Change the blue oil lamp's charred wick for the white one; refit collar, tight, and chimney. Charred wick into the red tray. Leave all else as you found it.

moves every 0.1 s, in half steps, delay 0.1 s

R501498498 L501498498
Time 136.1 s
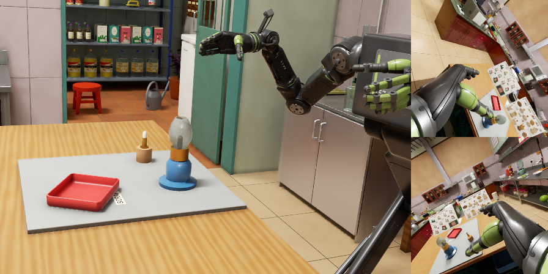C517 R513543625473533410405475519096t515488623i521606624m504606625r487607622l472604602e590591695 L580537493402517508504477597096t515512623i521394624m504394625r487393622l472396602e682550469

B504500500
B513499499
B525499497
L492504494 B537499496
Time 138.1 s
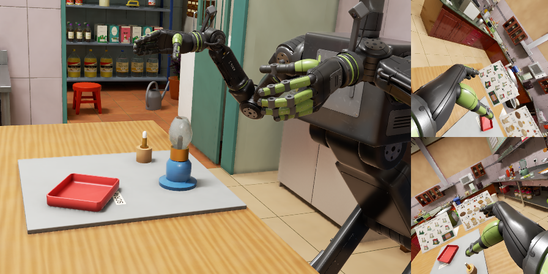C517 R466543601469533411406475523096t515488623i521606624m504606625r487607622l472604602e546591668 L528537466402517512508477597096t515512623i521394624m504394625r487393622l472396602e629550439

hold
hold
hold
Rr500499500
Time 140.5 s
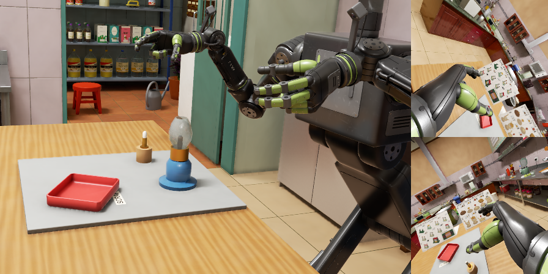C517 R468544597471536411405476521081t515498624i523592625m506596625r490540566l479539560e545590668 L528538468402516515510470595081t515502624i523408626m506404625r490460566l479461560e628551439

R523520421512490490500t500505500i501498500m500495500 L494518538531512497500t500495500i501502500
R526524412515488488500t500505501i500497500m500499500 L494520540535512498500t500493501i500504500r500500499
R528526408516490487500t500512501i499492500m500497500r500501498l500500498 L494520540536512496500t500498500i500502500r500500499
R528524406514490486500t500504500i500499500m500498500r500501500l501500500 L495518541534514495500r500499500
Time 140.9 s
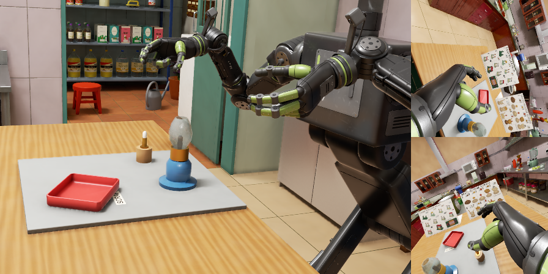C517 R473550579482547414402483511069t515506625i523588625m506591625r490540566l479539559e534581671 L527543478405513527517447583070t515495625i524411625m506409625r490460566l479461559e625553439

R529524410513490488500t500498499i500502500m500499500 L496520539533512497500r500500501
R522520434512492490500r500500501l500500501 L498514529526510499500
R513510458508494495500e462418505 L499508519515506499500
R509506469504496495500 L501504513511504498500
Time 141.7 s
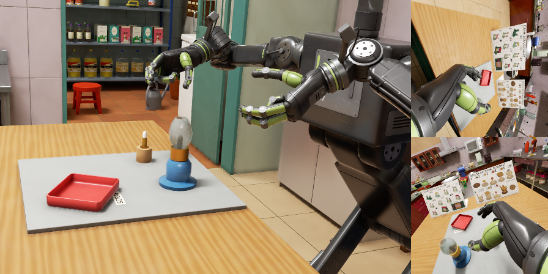C517 R480557557495558419400493501071t515504624i523590626m506590625r490541566l478539560e515554669 L526547488408506539522426563072t515497624i524410626m506409625r490460566l479461559e624557439

R524528428512492492500e432594396 L499512532529510496500
R533538427511492493500 L498514535534510495500
R540548444508494495500 L499512536534508494500
R537548469 L503508537534508494500
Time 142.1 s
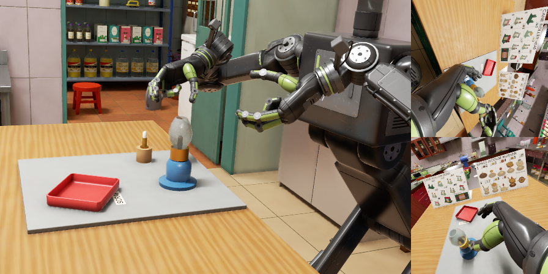C517 R487566543503564423400499496071t515504624i523590626m506590625r490541566l478539560e504571650 L525550496411499545523412542072t515497624i524410626m506409625r490460566l479461559e622560440

R528536487 L505506538534508494500
R516520497 L506506536535506492500
R506506500 L505504534535506492500
L503502531533506491500
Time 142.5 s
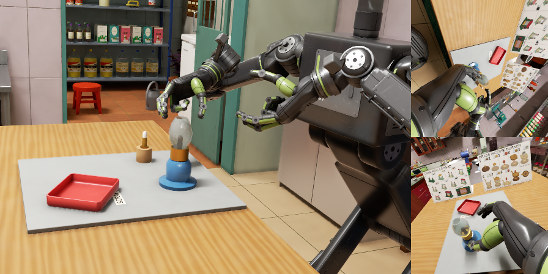C517 R490572542503564423400500496071t515504624i523590626m506590625r490541566l478539560e505575648 L526551504413491548519403515072t515497624i524410626m506409625r490460566l479461559e621564441

L506502530534504489500
L508500531535504487500e495508502
R502498501 L508498531534504489500
L508498531534504489500
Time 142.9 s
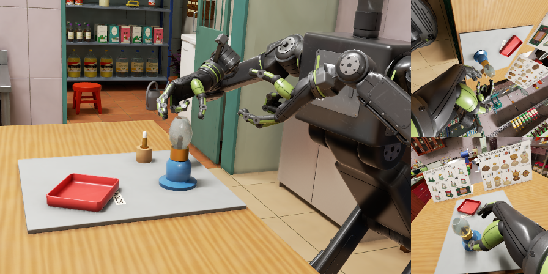C517 R490572542503564423400500495071t515504624i523590626m506590625r490541566l478539560e505575648 L527551510413486548510401489072t515497624i524410626m506409625r490460566l479461559e620567442

L509498529534504489500
L507498528534502489500
L507498528535502487500
L507496526535504487500
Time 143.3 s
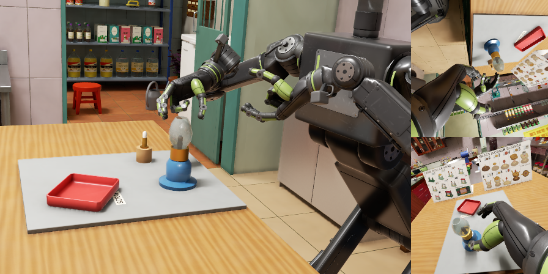C517 R490572542503564423400500496071t515504624i523590626m506590625r490541566l478539560e505575648 L528551516413482545500407463072t515497624i524410626m506409625r490460566l479461559e618571444

L508494524533502487500
L507494522533502487500
L507494522533502487500
L506494519533502485500
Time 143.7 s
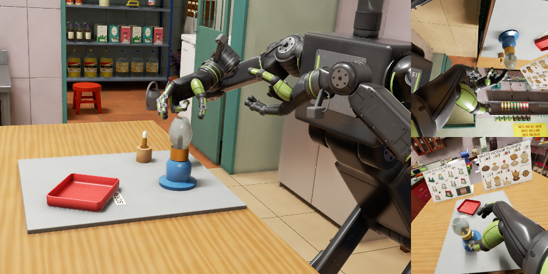C517 R490572542503564423400500495071t515504624i523590626m506590625r490541566l478539560e505575648 L529550521411480541490420441072t515497624i524410626m506409625r490460566l479461559e617575446

L506492517533500485500
L505490515532500484500
L505490515532502484500
L503490514532500484500
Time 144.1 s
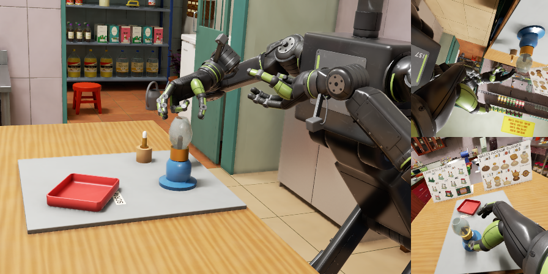C517 R490572542503564423400500495071t515504624i523590626m506590625r490541566l478539560e505575648 L529549525409482537481439423072t515497624i524410626m506409625r490460566l479461559e616579448

L504488512532500484500
L504488512532500484500
L504490512532500482500
L505488510532500482500
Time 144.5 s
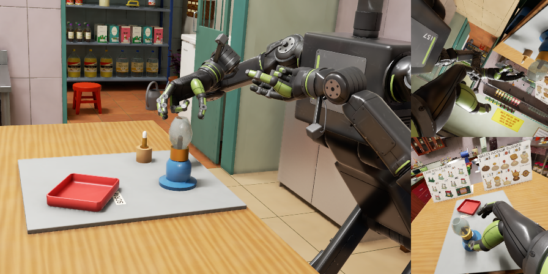C517 R490572542503564423400500495071t515504624i523590626m506590625r490541566l478539560e505575648 L530547527406486532475463411072t515497624i524410626m506409625r490460566l479461559e615582450

L503490510532500482500
L501490509532500484500
L502490507532500484500
L502490505530498481500
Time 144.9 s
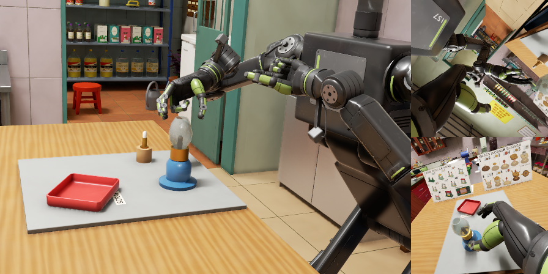C517 R490572542503564423400500496071t515504624i523590626m506590625r490541566l478539560e505575648 L529545529405491529472490405072t515497624i524410626m506409625r490460566l479461559e615586453

L500490504530498481500
L499490504532500482500
L497492501530500481500e502508507
L498492499530498481500
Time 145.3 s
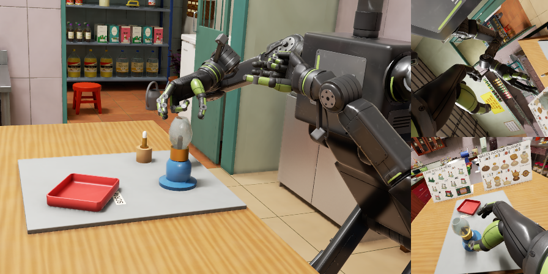C517 R490572542503564423400500495071t515504624i523590626m506590625r490541566l478539560e505575648 L529544529404499527473517405072t515497624i524410626m506409625r490460566l479461559e615589454

L496492499530498481500
L496492499530498481500
L495494496530498481500
L495494496531498480500
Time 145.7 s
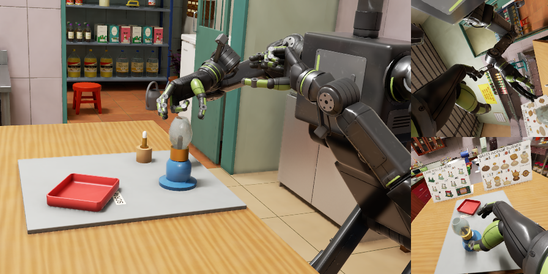C517 R490572542503564423400500495071t515504624i523590626m506590625r490541566l478539560e506575648 L527543529404507526479542412072t515497624i524410626m506409625r490460566l479461559e615591457

L495494496531498480500
L495494496530498481500
L495494496528498481500
L496496494528498481500
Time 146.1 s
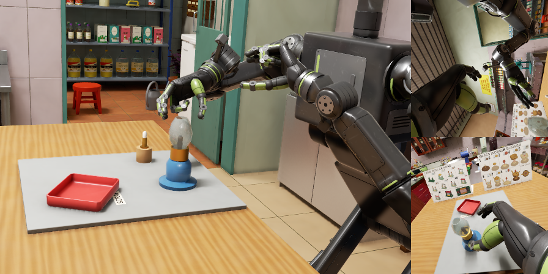C517 R490572542503564423400500496071t515504624i523590626m506590625r490541566l478539560e506575648 L525542528405517528490566426072t515497624i524410626m506409625r490460566l479461559e614596461

L494498493531498480500
L492498493531496480500
L493500491530496481500
L495504492530496481500e497530537
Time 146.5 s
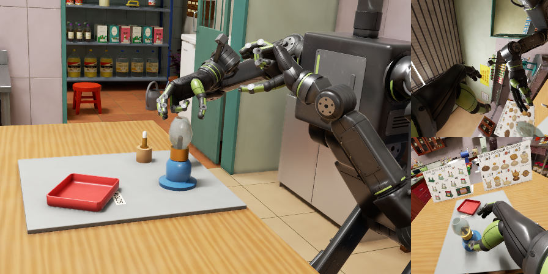C517 R490572542503564423400500496071t515504624i523590626m506590625r490541566l478539560e506575648 L524543526408523530501581441072t515497624i524410626m506409625r490460566l479461559e613603469

L493506491529496479500
L496502492520498486500
L500500496508498495500
hold
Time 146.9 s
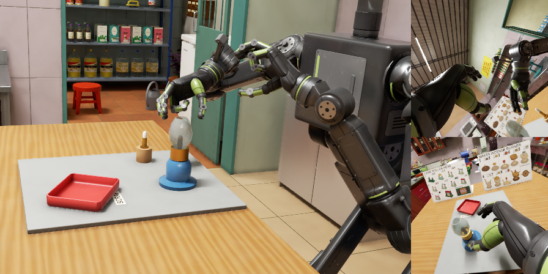C517 R490572542503564423400500496071t515504624i523590626m506590625r490541566l478539560e505575648 L522544525410528532511588454072t515497624i524410626m506409625r490460566l479461559e612607475

hold
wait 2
R503498499 L504496500
hold
R503496499
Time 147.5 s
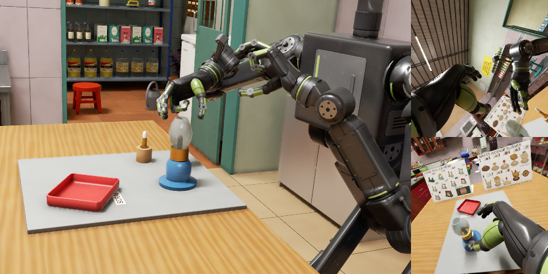C517 R490572542503564423400500495071t515504624i523590626m506590625r490541566l478539560e505575648 L523544525410528532512588454072t515497624i524410626m506409625r490460566l479461559e612607475

L504498501
hold
L503498499
L498500495510498495500
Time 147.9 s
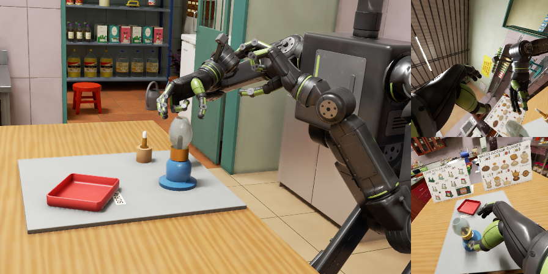C517 R490572542503564423400500496071t515504624i523590626m506590625r490541566l478539560e505575648 L523544525410528532512588454072t515497624i524410626m506409625r490460566l479461559e612607475

L493504491522496487500
L492508488528496481500e490534569
L492512486529494479500e488532572
L490512486529494479500
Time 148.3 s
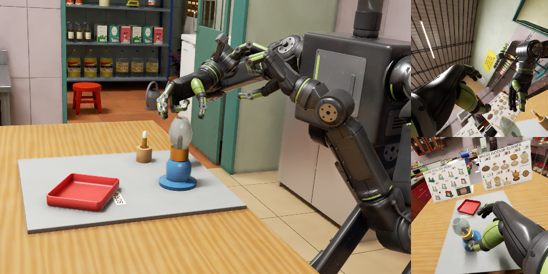C517 R490571542503564423400500495071t515504624i523590626m506590625r490541566l478539560e505575648 L521546523412533535525593473072t515497624i524410626m506409625r490460566l479461559e610613487

L490512486531494480500
L490512486531494480500
L490512486528494481500e483514570
L491512484528492481500e471512600
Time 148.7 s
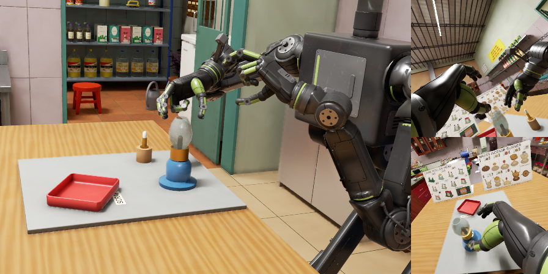C517 R490571542503564423400500496071t515504624i523590626m506590625r490541566l478539560e505575648 L518549520416538540540592496072t515497624i524410626m506409625r490460566l479461559e607617500

L492514486529492479500e465504617
L497510490521494484500e472498588
L500504496e485498539
hold
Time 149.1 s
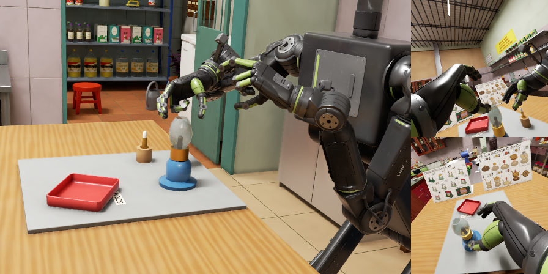C517 R490572542503564423400500496071t515504624i523590626m506590625r490541566l478539560e505575648 L517552518419541542549586511072t515497624i524410626m506409625r490460566l479461559e601617518

L503498497500500500500
hold
hold
hold
L502496501499500502500
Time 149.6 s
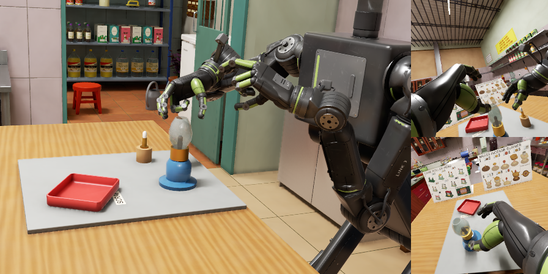C517 R490571542503564423400500495071t515504624i523590626m506590625r490541566l478539560e505575648 L517552518419541542550586511072t515497624i524410626m506409625r490460566l479461559e601617518

L504490506498504506500
L505480515498508510500e499500487
L510468525496512516500e498498478
L515456533496516522500e496498471
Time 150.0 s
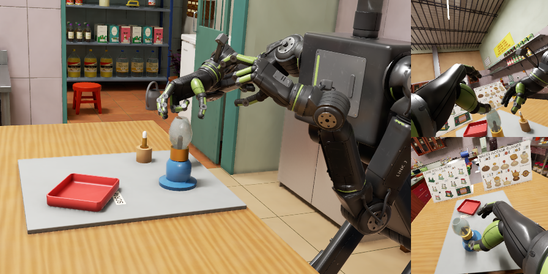C517 R490571542503564423400500496071t515504624i523590626m506590625r490541566l478539560e505575648 L518548522419536546544590507072t515497624i524410626m506409625r490460566l479461559e601617516

L521448542497520526500e497496463
L527444548498524529500e495494456
L536440554501528532500e495492449
L544440555503532531500e496490443
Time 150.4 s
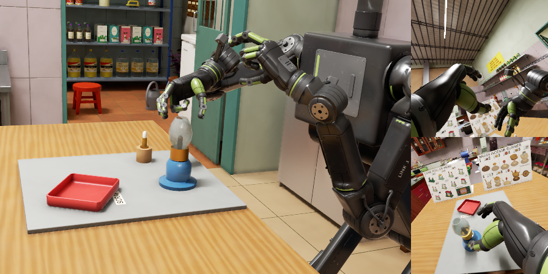C517 R490572542503564423400500495071t515504624i523590626m506590625r490541566l478539560e505575648 L523535533422519560523597499072t515497624i524410626m506409625r490460566l479461559e600616506

L549444552508534531500e495486438
L549448546511534528500e495482432
L548454537516534521500e497476428
L543458527521532512500e498470425
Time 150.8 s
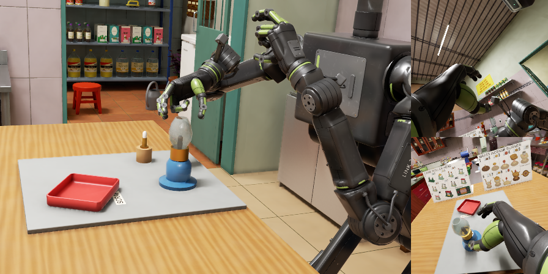C517 R490571542503564423400500495071t515504624i523590626m506590625r490541566l478539560e505575648 L534523544438499578504600504072t515497624i524410626m506409625r490460566l479461559e599611491

L531466514525528503500e501466423
L515476501528524493500e502460424
L495484490530518483500e506456427
L478494479529510472500e505456434
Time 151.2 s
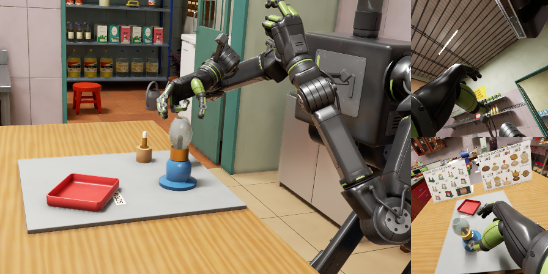C517 R490571542503564423400500495071t515504624i523590626m506590625r490541566l478539560e505575648 L537517545452485586510597523072t515497624i524410626m506409625r490460566l479461559e599602474

L464506472531506462500e508456439
L450520467532502454500e508454443
L442532461530496449500e508452450
L438550460527492444500
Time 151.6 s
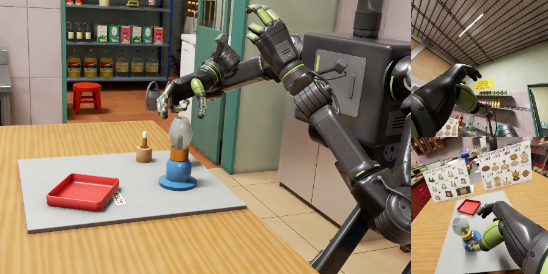C517 R490572542503564423400500496071t515504624i523590626m506590625r490541566l478539560e505575648 L526521538447482583541580544072t515497624i524410626m506409625r490460566l479461559e601592462

L440566461524488441500
L443580458518484439500
L451590454512480438500e509454463
L462598454508478439500e508454467
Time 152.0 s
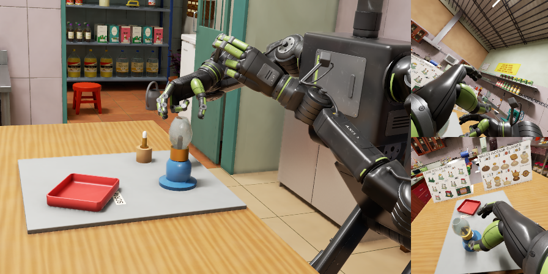C517 R490572541503564423400500496071t515504624i523590626m506590625r490541566l478539560e505575648 L512539528433498574564547560072t515497624i524410626m506409625r490460566l479461559e603584454

L475602452504478442500e512460473
L486600452501478445500e513466477
L498596454499480451500e511468481
L507584458497482456500e511472483
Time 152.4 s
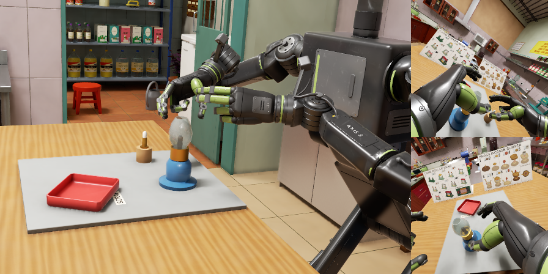C517 R490572541503564423400500495071t515504624i523590626m506590625r490541566l478539560e505575648 L508566516427529561567515573072t515497624i524410626m506409625r490460566l479461559e606576449

R504498501 L513572460496484460500e507476486
L514560467495486466500e507480488
L516546474497488473500e505484491
L513532481498492482500e505488493
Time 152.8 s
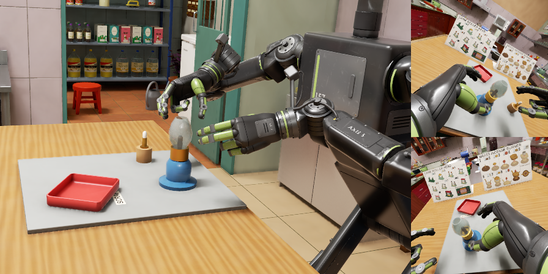C517 R491571542503564423400500496071t515504624i523590626m506590625r490541566l478539560e505575648 L511578510430546554562502579072t515497624i524410626m506409625r490460566l479461559e608572446

L510518491498496489500
L506506496
hold
hold
L493512506
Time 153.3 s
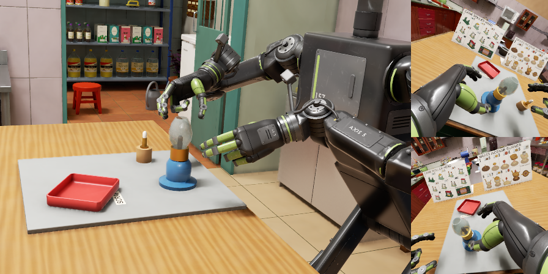C517 R491572542503564423400500496071t515504624i523590626m506590625r490541566l478539560e505575648 L512581508431550552560500580072t515497624i524410626m506409625r490460566l479461559e608571446

L487528512
L480540518
L479544518
L482536515
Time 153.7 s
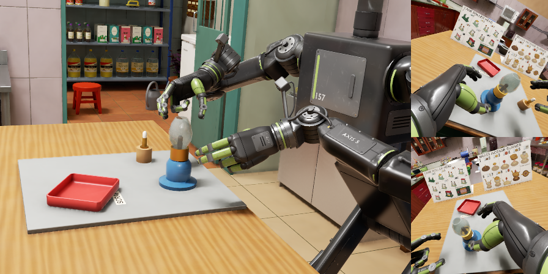C517 R491572542503564423400500496071t515504624i523590626m506590625r490541566l478539560e505575648 L508588511431550552561500580072t515497624i524410626m506409625r490460566l479461559e605577449

L490526511e490514511
L495512507e494506504
L499502502e497502501
hold
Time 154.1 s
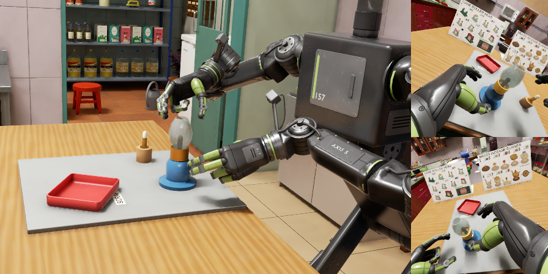C517 R491572542503564423400500495071t515504624i523590626m506590625r490541566l478539560e505575648 L506594513431550552561500580072t515497624i524410626m506409625r490460566l479461559e604579451

hold
R501506485 L491506507
R501514468503498499500 L477516517
R501520458 L468524524
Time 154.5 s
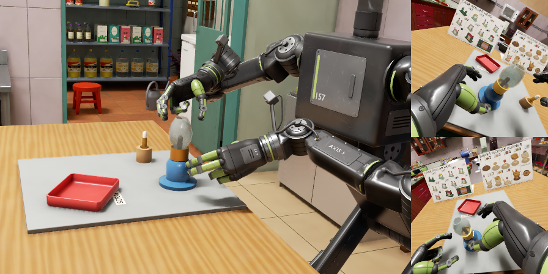C517 R491573538504565424400500495071t515504624i523590626m506590625r490541566l478539560e504578644 L503595515431550552561500580072t515497624i524410626m506409625r490460566l479461559e601581453

R500520455 L465524525e465518525
R503518456 L465518525e465512525
R504512461 L469510525e468510524
R504508467 L475506523e471508521
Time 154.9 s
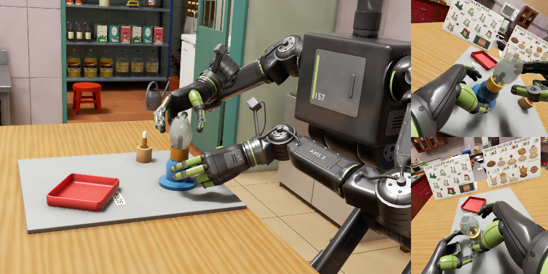C517 R490577529504565424400500495071t515504624i523590626m506590625r490541566l478539560e503583634 L495600520431550552561500580072t515497624i524410626m506409625r490460566l479461559e594584459

R505506474 L481504516e477506515
R504500484 L490500509e488502508
Le497500503
hold
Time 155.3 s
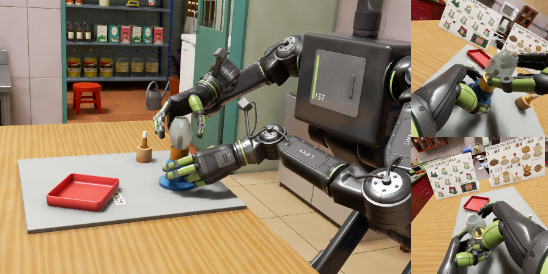C517 R490578525504565424400500495071t515504624i523590626m506590625r490541566l478539560e503585629 L492601523431550552561500580072t515497624i524410626m506409625r490460566l479461559e590585461

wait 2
Rt500507500i500496500m500495500 Lt500495500i500504500m500505500
hold
Rt500506500i500496500m500495500 Lt500495500i500504500m500505500
Rt500505500i500495500m500495500 Lt500495500i500504500m500505500
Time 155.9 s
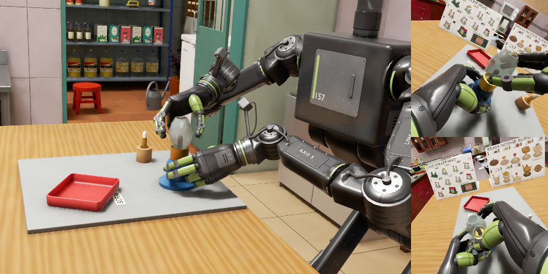C517 R490578525504565424400500495062t515509624i523586625m506585625r490541566l478539560e503585629 L492601523431550552560500580064t515493624i524413626m506414625r490460566l479461559e590585461

Rt500505500m500495500 Lt500495500i500504500m500505500
Ri500495500m500495500 Lt500496500i500505500m500505500
Rt500504500i500495500m500495500 Lt500496500i500499500m501500500
Rt500504500i500495500m500495500 Lt500495500i500502500m500502500r500500499
